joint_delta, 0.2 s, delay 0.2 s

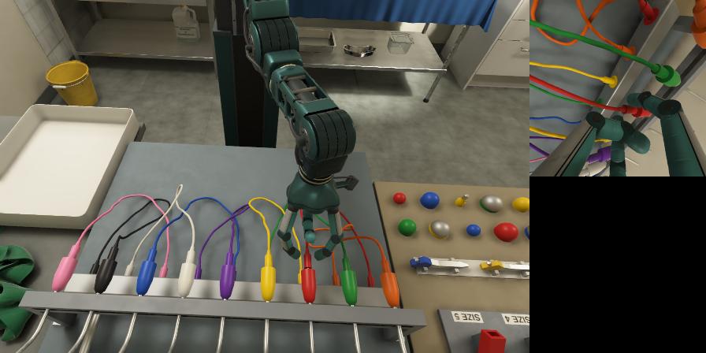R joints -18 40 59 3 -106 19, 634 154 997, 54 0 -84, 84 -1 54, 35, tips 0 29 106, 21 12 152, -21 12 152. Torso joints 824. Base. Camera 877 67 1526, -61 0 -79, -3 100 3

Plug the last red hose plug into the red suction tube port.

R499494512500495502501t500500500i500500500m500500500
